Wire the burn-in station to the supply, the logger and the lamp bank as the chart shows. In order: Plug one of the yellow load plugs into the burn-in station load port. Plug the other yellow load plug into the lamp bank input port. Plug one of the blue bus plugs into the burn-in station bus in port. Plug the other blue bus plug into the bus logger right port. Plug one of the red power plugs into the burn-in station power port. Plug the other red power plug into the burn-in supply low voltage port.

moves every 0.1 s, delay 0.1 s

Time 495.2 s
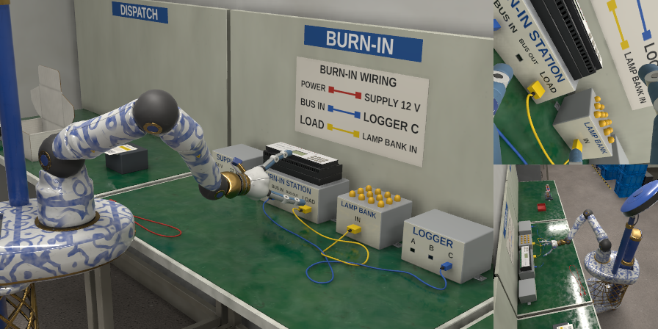C519 R529662700576519562561447442142t500418647i571541646m429541647e453590613

R481498510474492510500t500513500i489494500m510494500
R480500510474490511500t500510500i490494500m510494500
R478501510475488511500t500506500i490494500m509495500
R475500512475486510500t500504500i490494500m509495500
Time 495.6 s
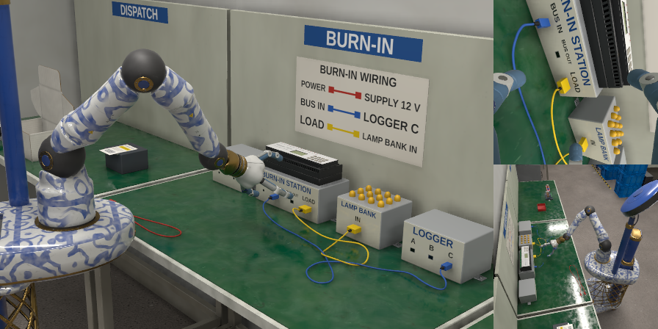C519 R520663704562553558576441473121t500432647i559534647m440534647e445570627

R472501514476484510500t500504500i490494500m510495500
R470502516478482509500t500505500i490494500m509495500
R466503517480480509500t500507500i490494500m509495500
R462504518481479508500t500508500i490494500m510494500
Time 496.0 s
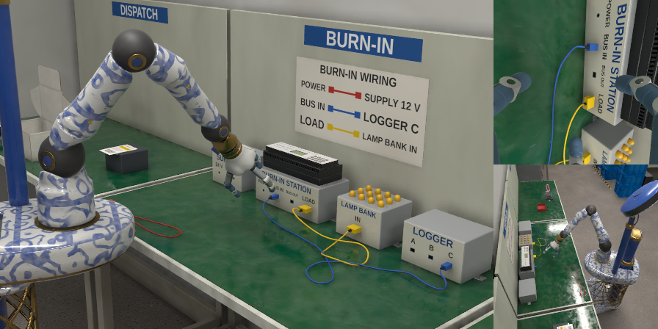C519 R507664710540578549585449512100t500439647i548527647m451529647e439561637

R458505520483477508500t500508500i490494497m510494500
R456506521485476508500t500508500i490494493m510494496
R454507522486475507500t500508499i490494489m510494491
R452508524488473507500t500508500i489494489m510494488
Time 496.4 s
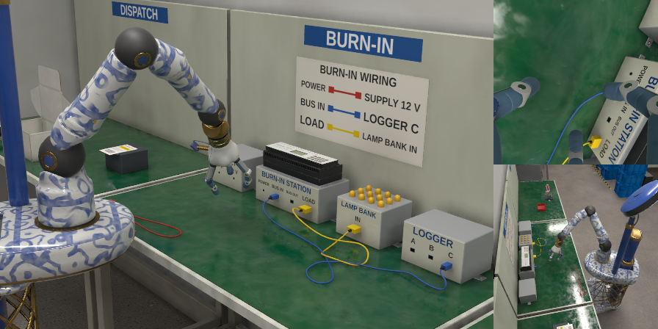C519 R489667719516591537580466550073t500449647i535520642m463521645e439560642

R450508525490472506500t500510495i490495492m510494489
R448509525491472505500t500512491i491495496m510494494
R447510525493472504500t500512488i492495498m509495497
R446511526494472504500t500512490i493496500m509495499e516514523
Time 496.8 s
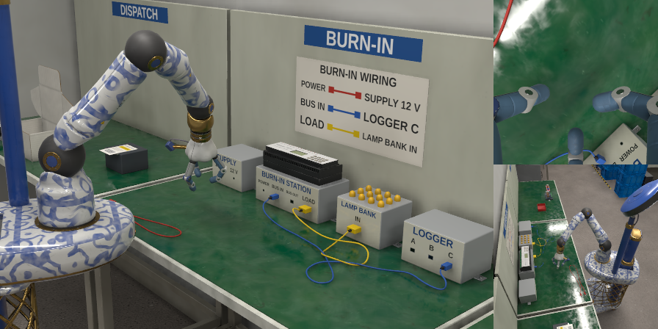C519 R467671729496597526554481582046t500462640i523513633m475514633e444563649

R446511526495471503500t500509494m505497499
R446511526496471502500t500507498i496498500m504497500
R447511525498471501500t500505500i497498500m504498500
R449511523498471500500t500505500
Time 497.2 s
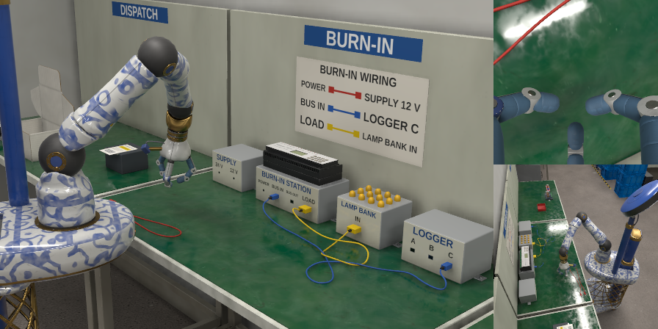C519 R444676740484598514516488598028t500473633i517510633m482510632e449568661

R451512522499471499500t500505500m502499500
R452512522499470498500t500506500
R456512520500471497500t500505500
R459512519500472496500t500503498i495497497m505497497e493514539
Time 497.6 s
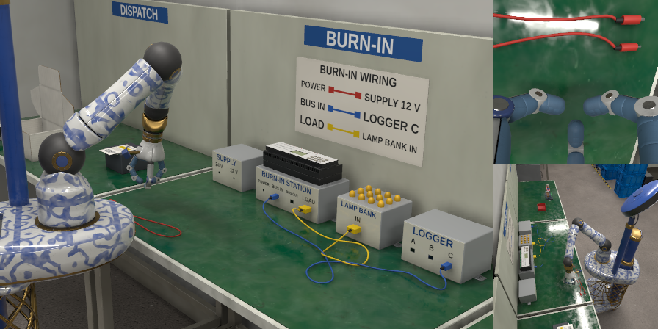C519 R423681749482598504472491596021t500480633i516509633m485509633e450573678

R461513518500474495500t500502500i499500500m500500501e490514539
R464514516500477494500t500501500m499500500e486513538
R472515513500485496500i502501501m498501501
R480514509500494498500
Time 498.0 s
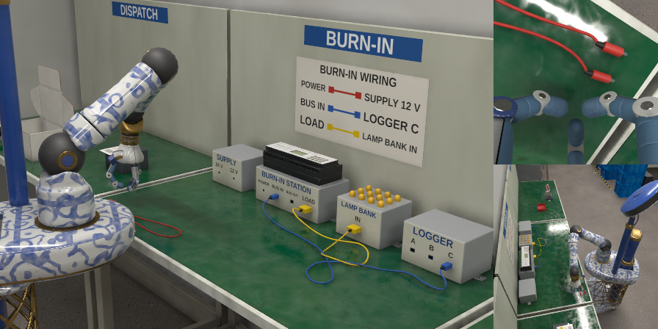C519 R407687757489599498440495579017t500483633i514508632m486508632e446579694

R490509504
R497503501501500500500
R500500500
hold
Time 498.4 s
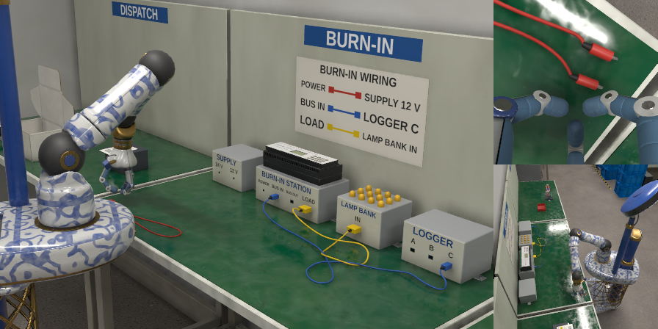C519 R404690758490599498437495578018t500483633i515508633m485508632e443582700

hold
hold
R500499500
R500499501
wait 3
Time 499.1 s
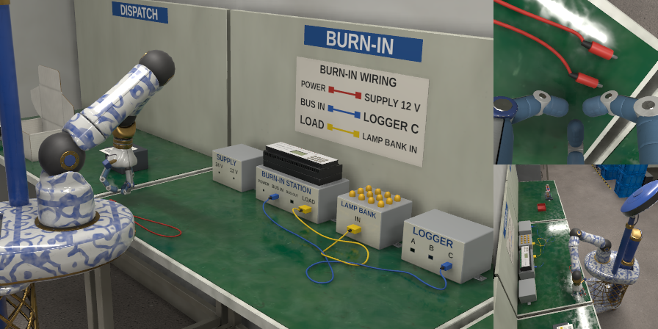C519 R404690759490599499438495578018t500483633i515508633m485508632e443582700

R499500495500494500500
R498500490501488500500
R498500488501484501500
R498501489500483501500
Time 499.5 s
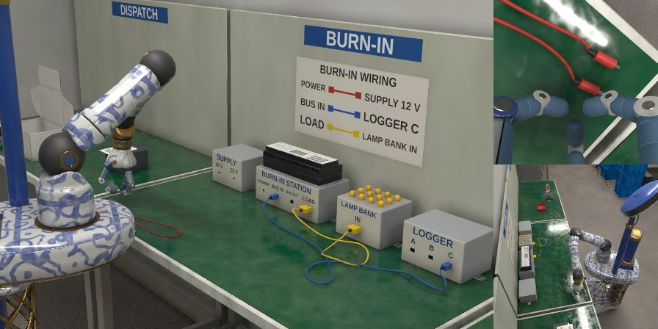C519 R403690757490599498431494572018t500483633i515508633m485508632e444581699

R498502492500482501500
R498503493501483501500
R498504493501484501500
R499507494500486500500
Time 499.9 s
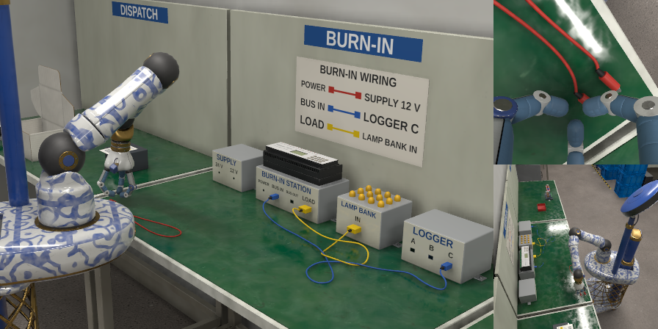C519 R402691753489599497414492550018t500483633i515508633m485508632e446583698

R499511495500492500500
R499514496
R500513498e503509504
R500510500500500500500
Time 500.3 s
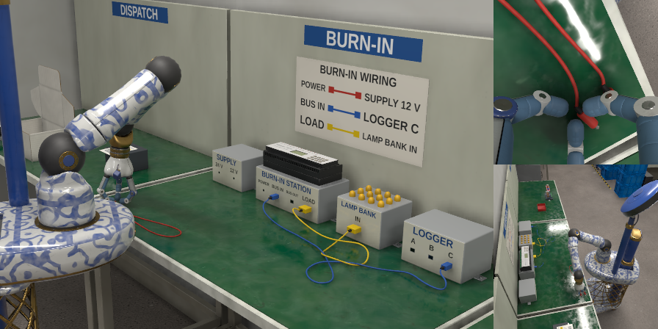C519 R402695751489599496409492541018t500483633i515508633m485508632e448585699

R500505500
hold
hold
R500500500
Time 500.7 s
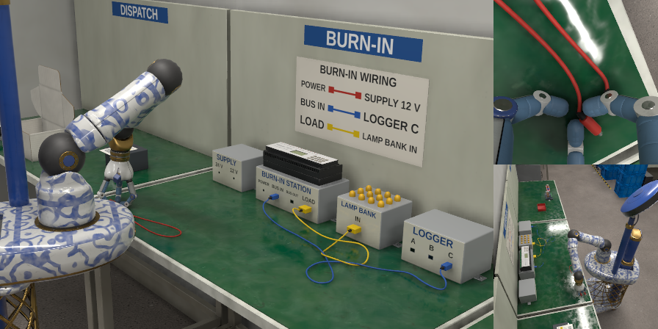C519 R402698751489599496409492541018t500483633i515508632m485508632e448587700

hold
R500501500
Ri500501500
R500500500
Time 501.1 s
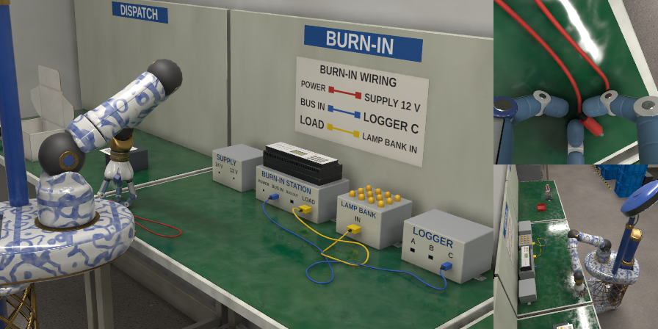C519 R402698751489599496409492541018t500483632i515508632m485508632e448587700

hold
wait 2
Rt500499501
Ri501501501
Rt500500501i500500501
